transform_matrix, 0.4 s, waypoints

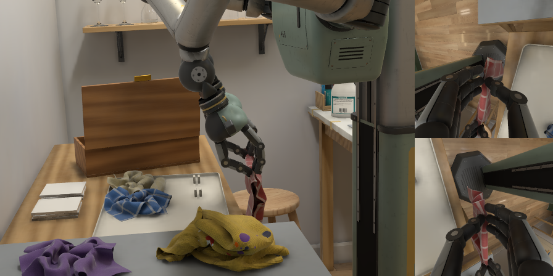R 256 -8 139, -43 8 -90, -88 15 44, 0, tips 0 -6 147, 23 10 147, 0 11 147, -23 10 147. L 287 150 139, -45 9 -89, 87 -16 -46, 0, tips 0 10 144, 23 -10 147, 0 -7 145, -23 -10 147. Base. Camera 666 1471 511, -21 -95 -22, -97 22 -5
right matrix: -0.174 -0.884 -0.435 0.256 -0.985 0.152 0.085 -0.008 -0.009 0.443 -0.897 0.139; gripper: 0.000; thumb: 0.000 -0.006 0.147; index: 0.023 0.010 0.147; middle: 0.000 0.011 0.147; ring: -0.023 0.010 0.147
left matrix: 0.181 0.875 -0.449 0.287 0.983 -0.158 0.090 0.150 0.008 -0.458 -0.889 0.139; gripper: 0.000; thumb: 0.000 0.010 0.144; index: 0.023 -0.010 0.147; middle: 0.000 -0.007 0.145; ring: -0.023 -0.010 0.147
base: 0.000 0.000 0.000

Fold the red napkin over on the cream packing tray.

right matrix: -0.175 -0.857 -0.485 0.244 -0.985 0.150 0.089 -0.005 -0.003 0.493 -0.870 0.133; thumb: 0.000 -0.001 0.145; index: 0.023 0.011 0.147; middle: 0.000 0.004 0.144; ring: -0.023 0.010 0.146
left matrix: 0.175 0.851 -0.495 0.275 0.985 -0.147 0.095 0.153 0.008 -0.504 -0.864 0.135; thumb: 0.000 0.009 0.144; index: 0.023 -0.011 0.147; middle: 0.000 -0.005 0.145
base: 0.000 0.000 0.001
